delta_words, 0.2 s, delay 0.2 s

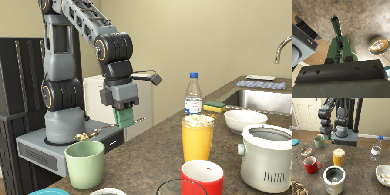R -59 202 573, 10 99 5, 51 -1 -86, 10. Camera 336, 0 24 97, 100 1 0

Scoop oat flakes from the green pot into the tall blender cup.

R left 5 up 40 near 3 tipaway 11 tipright 18 close 10
